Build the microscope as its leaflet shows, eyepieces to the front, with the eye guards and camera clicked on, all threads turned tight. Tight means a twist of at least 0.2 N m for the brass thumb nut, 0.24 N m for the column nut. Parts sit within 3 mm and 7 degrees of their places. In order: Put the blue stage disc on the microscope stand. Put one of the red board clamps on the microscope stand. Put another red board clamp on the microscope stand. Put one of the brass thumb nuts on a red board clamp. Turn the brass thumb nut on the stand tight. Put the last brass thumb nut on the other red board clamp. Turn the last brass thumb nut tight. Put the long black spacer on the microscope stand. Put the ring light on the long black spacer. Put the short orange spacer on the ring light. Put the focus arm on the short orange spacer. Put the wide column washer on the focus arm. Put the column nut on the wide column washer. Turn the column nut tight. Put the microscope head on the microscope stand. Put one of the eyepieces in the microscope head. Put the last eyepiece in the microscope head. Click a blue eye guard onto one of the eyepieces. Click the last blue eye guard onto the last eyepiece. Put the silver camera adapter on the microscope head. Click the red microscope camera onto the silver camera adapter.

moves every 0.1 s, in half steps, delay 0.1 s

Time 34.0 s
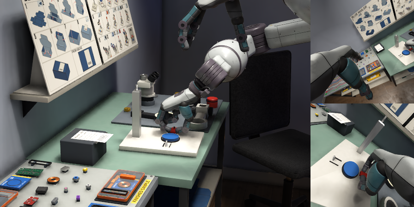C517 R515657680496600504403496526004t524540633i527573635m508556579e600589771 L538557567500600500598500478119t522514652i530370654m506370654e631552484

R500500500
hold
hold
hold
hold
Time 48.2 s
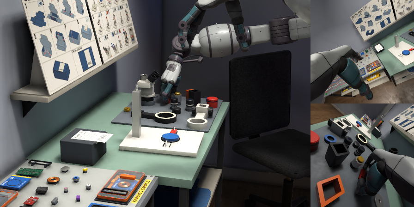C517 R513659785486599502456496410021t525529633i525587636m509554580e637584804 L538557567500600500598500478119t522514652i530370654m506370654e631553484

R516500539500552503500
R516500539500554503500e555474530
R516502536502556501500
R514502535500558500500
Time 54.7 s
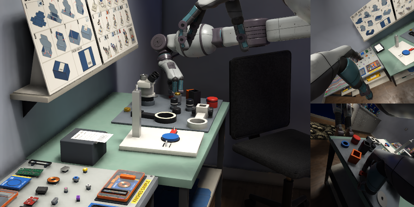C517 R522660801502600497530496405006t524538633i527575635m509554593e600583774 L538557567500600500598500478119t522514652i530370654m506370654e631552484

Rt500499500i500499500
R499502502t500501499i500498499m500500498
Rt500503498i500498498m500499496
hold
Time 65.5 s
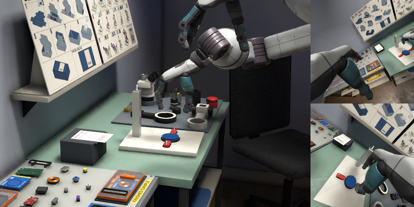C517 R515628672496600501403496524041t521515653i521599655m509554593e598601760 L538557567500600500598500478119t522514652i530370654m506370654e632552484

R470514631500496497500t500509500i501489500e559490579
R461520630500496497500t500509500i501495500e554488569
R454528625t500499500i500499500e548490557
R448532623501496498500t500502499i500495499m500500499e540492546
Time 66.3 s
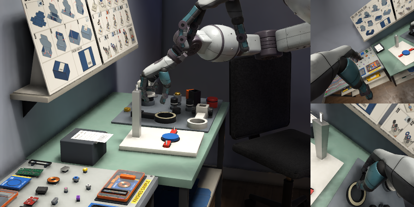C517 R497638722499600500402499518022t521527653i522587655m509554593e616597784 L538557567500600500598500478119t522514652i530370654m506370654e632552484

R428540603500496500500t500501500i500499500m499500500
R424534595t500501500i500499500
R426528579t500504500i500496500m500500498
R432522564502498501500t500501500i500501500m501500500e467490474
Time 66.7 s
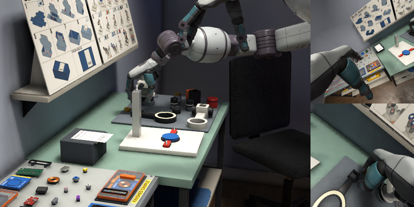C517 R482645743500600499401501517020t521529653i523585655m508554593e615596784 L538557567500600500598500478119t522514652i530370654m506370654e632552484

R443514538m500500501
R457508518
R474506501
hold
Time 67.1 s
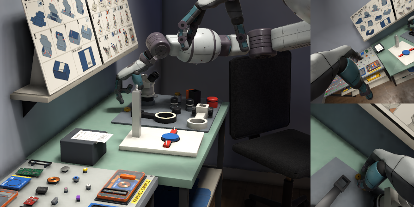C517 R472648751501600500401501516019t521530653i523586655m508554593e609595778 L537557567500600500598500478119t522514652i530370654m506370654e631552484

hold
hold
R503516500499500502500
R503530500
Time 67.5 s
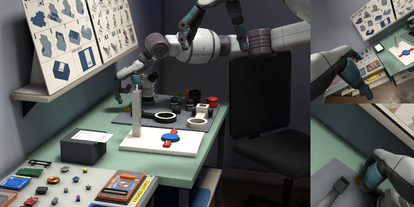C517 R471648751500600500401500516019t521530653i523586655m508554593e608595777 L538557567500600500598500478119t522514652i530370654m506370654e631552484

R503538500
R500530500
R500520500
R500506500
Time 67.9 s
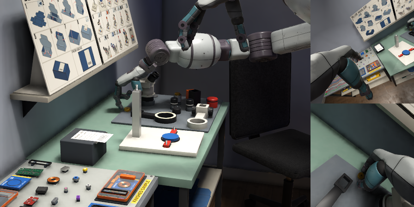C517 R472655751500600500401500516019t521530653i523586655m508554593e609598777 L537557567500600500598500478119t522514652i530370654m506370654e632552484

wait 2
Rt500501500i500499500
Rt500504500i500496500
hold
Rt500504500i500496500
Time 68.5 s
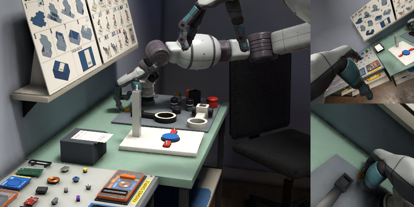C517 R472655751499600500401500516016t521532653i523584655m508554593e609598777 L538557567500600500598500478119t522514652i530370654m506370654e632552484

Rt500504500i501496500
Ri501496500
Rt500503500i501496500
Rt500504500i499500500
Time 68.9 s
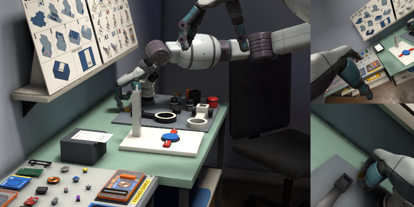C517 R472655751499600500401499516011t522536653i524580655m508554593e609598777 L538557567500600500598500478119t522514652i530370654m506370654e632552484

Rt500501500i500498500
Rt500504499i500494498m500500497
Rt500505499i501492498m500499496
Rm500500496
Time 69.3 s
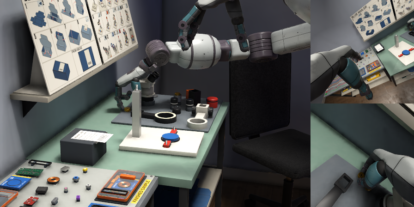C517 R472655751499600500401499516009t522537653i523579655m508554591e609598777 L538557567500600500598500478119t522514652i530370654m506370654e632552484

Rt500507498i501493498m501500496
Rt501507498i501493499m501500496
Rm500500496
R500498500
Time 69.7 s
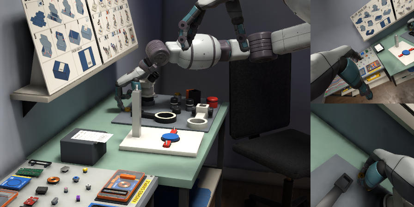C517 R472655751499600500401499516008t521537653i523578655m509554586e609598777 L538557567500600500598500478119t522514652i530370654m506370654e632552484

R503486500m500500496
R508472499
R523454489500496500500m500500496
R536448474500490500500e521480532
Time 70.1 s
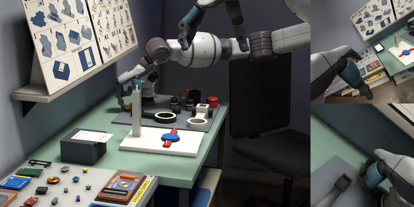C517 R473651750499600500401499516008t521537653i523578655m509554582e609597778 L537557567500600500598500478119t522514652i530370654m506370654e632552484

R551444450500484500500m500501498e526480536
R561448428500480500500e527486531
R569454407500474497500e525496523
R572462394500468497500e517496517
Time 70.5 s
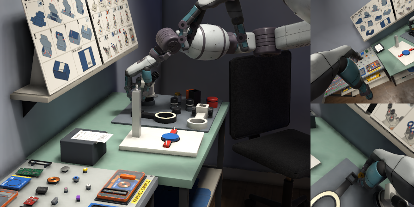C517 R483640739498600500400498504009t521537653i523578655m509555579e614594784 L538557567500600500598500478119t522514652i530370654m506370654e632552484

R573474385500466497500e510498510
R571480381500466497500e505500504
R571490381500466497500e500506497
R569498380498466499500e496510492
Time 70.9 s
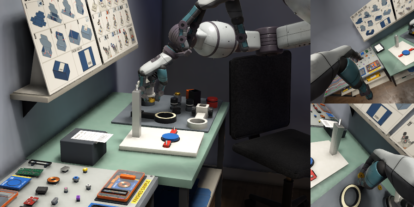C517 R498635716499600501402499481009t521537653i523578655m509555579e617594787 L538557567500600500598500478119t522514652i530370654m506370654e632552484

R567510383498468499500
R562516390500472497500
R556530405500480497500
R544534426498486499500
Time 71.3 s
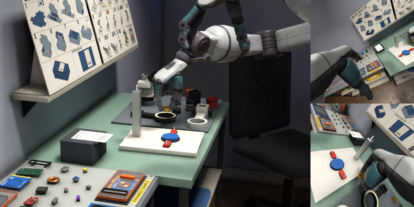C517 R509636696499600501407499463009t521537653i523578655m509555579e616597784 L538557567500600500598500478119t522514652i530370654m506370654e631552484

R528540451
R514536473
R505524489
R502510497
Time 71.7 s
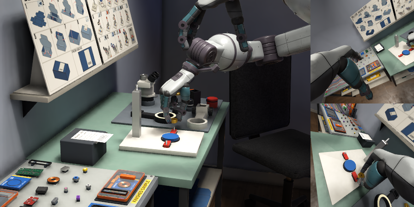C517 R516644684499600500410499457009t521537653i523578655m509555579e615602781 L538557567500600500598500478119t522514652i530370654m506370654e632552484

hold
hold
R500502503
R500508503
R500512503e500496503
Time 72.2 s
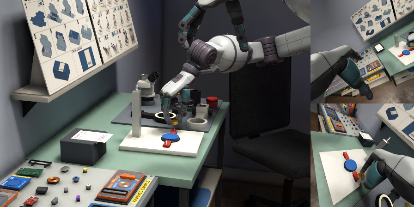C517 R516645684499600500410499457009t521537653i523578655m509555579e616603781 L538557567500600500598500478119t522514652i530370654m506370654e632552484

R502512501e499496502
R500510503
R500512500
R500512500
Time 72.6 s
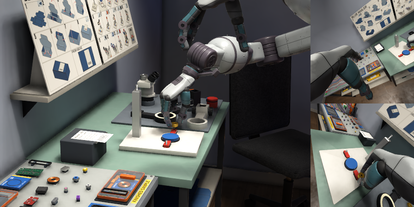C517 R516648685499600500410499457009t521537653i523578655m509555579e616603781 L538557567500600500598500478119t522514652i530370654m506370654e631552484

R501512498
R500508500
hold
hold
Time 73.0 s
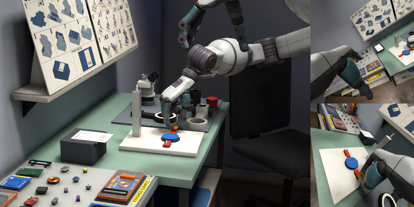C517 R516649685499600500410499457009t521537653i523578655m509555579e617604781 L538557567500600500598500478119t522514652i530370654m506370654e631552484

R500502500501500498500i501494499m500500501
Rt500498500i500502500m500500502
Rt499495500i501505500m500500503
Rt495497500i505503500m500500504
Rt488501500i511499500
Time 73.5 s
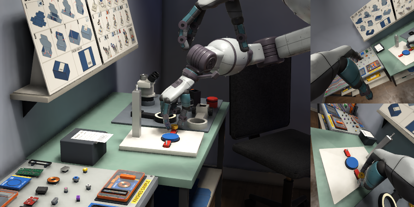C517 R516650685500600500410500457013t521534653i524582655m509555582e616604781 L538557567500600500598500478119t522514652i530370654m506370654e631552484

Rt484507500i515494500m500500503
Rt486509500i513491500
Rt494509500i505492500m500500502
Rt503509500i498491499
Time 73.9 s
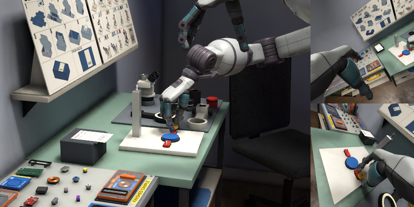C517 R516650685500600500410500457004t503540653i541575656m509555585e616604781 L538557567500600500598500478119t522514652i530370654m506370654e631552484

Rt507509499i494491498m500500501
Rt508505500m500500501
Rt507503500i496495498
Rt508503500i496496498
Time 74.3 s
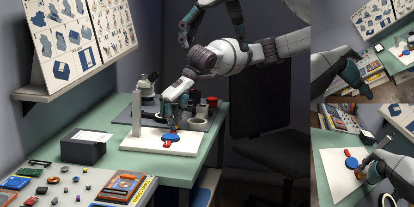C517 R516650685500600500410500457000t506545653i538571655m509555587e616604781 L538557567500600500598500478119t522514652i530370654m506370654e631552484

Rt509503499i495496498
Rt510503499i494496498m500500501
Rt511503498i493496497
Rt511504498i493495497
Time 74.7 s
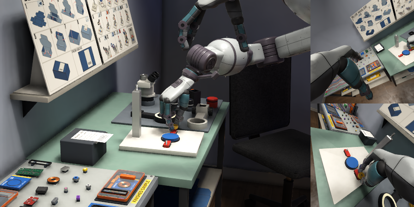C517 R516650685500600500410500457003t511541653i533575656m509555588e616604781 L537557567500600500598500478119t522514652i530370654m506370654e631552484

Rt511505498i494494498
Rt510507498i495493498
Rt505499500i496501500
Rt502497500i498503500
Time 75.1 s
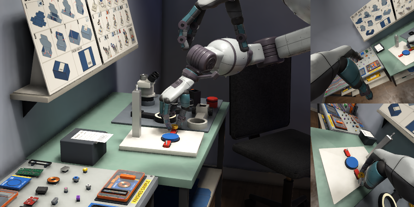C517 R516650685500600500410500457009t520537653i524578655m509555588e616604781 L537557567500600500598500478119t522514652i530370654m506370654e631552484

Rt501495500i500504500
Rt497497500i503503500
Rt491500500i509500500
Rt485505500i514495500
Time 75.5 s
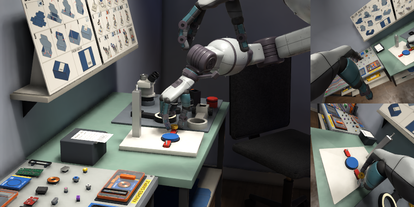C517 R516650685500600500410500457015t519533653i526582655m509555588e616604781 L538557567500600500598500478119t522514652i530370654m506370654e631552484

Rt485509500i514491500
Rt491509499i508491499
Rt500509499i501492499
Rt506509499i496492498
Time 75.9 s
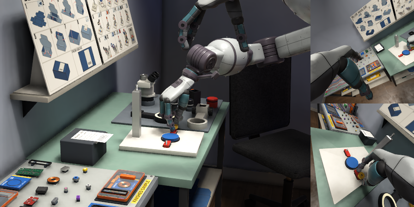C517 R516650685500600500410500457001t503542653i541573655m509555588e616604781 L538557567500600500598500478119t522514652i530370654m506370654e631552484

Rt507509499i494492498
Rt507504500i496495499
Ri496496499
Rt508503500i495496498
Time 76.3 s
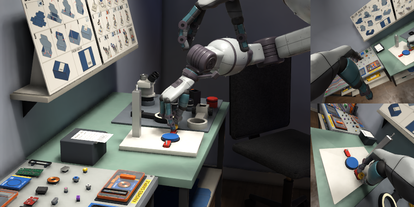C517 R516650684500600500410500457000t506545653i538571655m509555588e616604781 L538557567500600500598500478119t522514652i530370654m506370654e631552484

Rt510503499i494496498
Rt511503499i493496498
Rt511504498i493495497
Rt511505498i493494497
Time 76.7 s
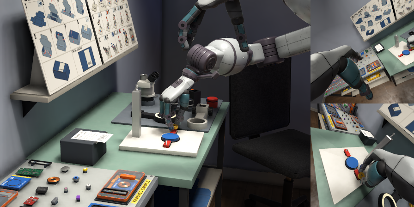C517 R516650685500600500410500457005t512540653i531576656m509555588e616604781 L537557567500600500598500478119t522514652i530370654m506370654e631552484

Rt510506498i495493498
Rt509507498i497493498
Rt503498500i498502500
Rt501495500i499504500
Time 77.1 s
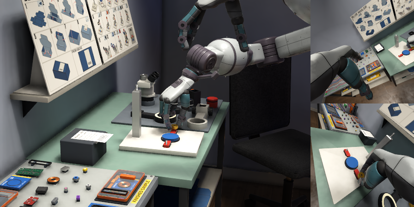C517 R516650685500600500410500457009t520537653i524578655m509555588e616604781 L537557567500600500598500478119t522514652i530370654m506370654e631552484

R501500498t499496500i501504500
Rt494498500i506502500
Rt487503500i512497500
Rt484508500i515493500
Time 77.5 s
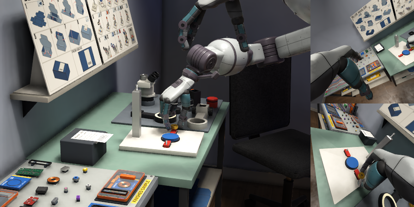C517 R516650685500600500410500457015t517533653i528582656m509555588e616604781 L538557567500600500598500478119t522514652i530370654m506370654e631552484

Rt488510500i511491500
Rt496509499i504492499
Rt504509499i497491498
Rt508509499i495491498
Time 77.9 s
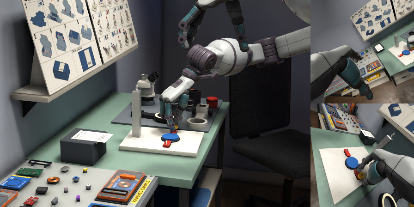C517 R516650685500600500410500457000t503544653i540572655m509555588e616604781 L538557567500600500598500478119t522514652i530370654m506370654e631552484

Rt508504500i496494499
Ri496495499
Rt508503500i495496498
Rt509503499i495496497
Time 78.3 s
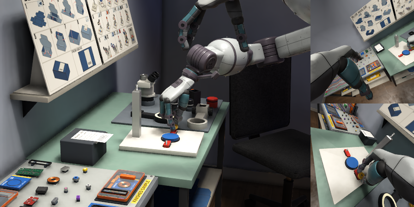C517 R516650685500600500410500457000t507545653i537571656m509555588e616604781 L538557567500600500598500478119t522514652i530370654m506370654e631552484

Rt510503499i494496498
Rt511503499i493496498
Rt512504499i493495498
Rt512506498i494494498
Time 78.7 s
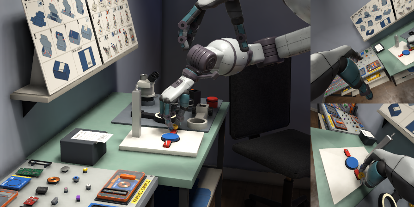C517 R516650685500600500410500457005t513539653i530576656m509555588e616604781 L537557567500600500598500478119t522514652i530370654m506370654e631552484

Ri496493498
Rt505499499i497501499
Rt502496499i498503499
Rt501495500i500504500
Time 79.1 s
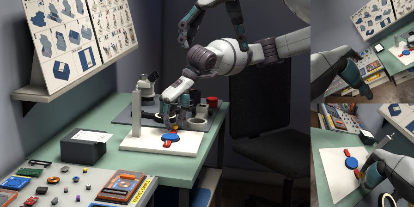C517 R516650685500600500410500457009t520537653i524579656m509555588e616604781 L537557567500600500598500478119t522514652i530370654m506370654e631552484

Rt497497500i504502500
Rt490501500i510499500
Rt485506500i515494500
Rt485509500i513492500
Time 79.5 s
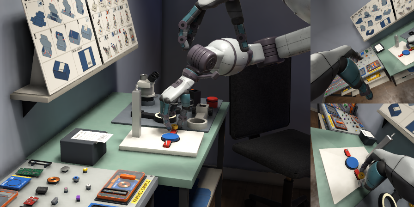C517 R516650685500600500410500457013t514534653i531581655m509555588e616604781 L538557567500600500598500478119t522514652i530370654m506370654e631552484

Rt493509500i507492500
Rt501509500i499492499
Rt507510499i495491498
Rt507508499i495492498
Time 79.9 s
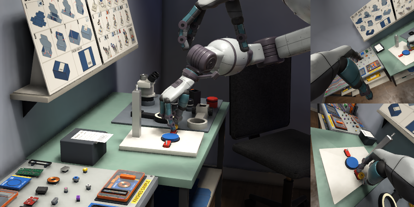C517 R516650685500600500410500457000t505545653i540571655m509555588e616604781 L538557567500600500598500478119t522514652i530370654m506370654e631552484

Rt507504500i496495499
Rt508503500i496496498
Rt509503500i495496498
Rt510503499i494496498
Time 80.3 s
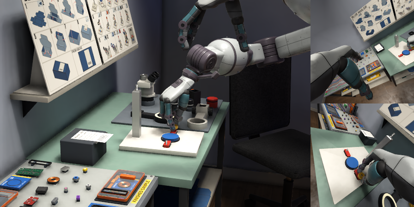C517 R516650685500600500410500457000t507544653i537572655m509555588e616604781 L538557567500600500598500478119t522514652i530370654m506370654e631552484

Rt511503499i493496498
Rt512504498i493495497
Rt511505498i493494498
Rt510507498i495493498
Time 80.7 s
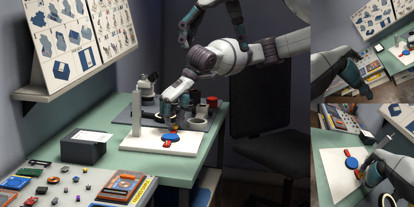C517 R516650685500600500410500457007t515538653i529577656m509555588e616604781 L537557567500600500598500478119t522514652i530370654m506370654e631552484

Rt508508498
Rt503498499i499502499
Rt501495499i500504499
R501500498t499496500i502504500
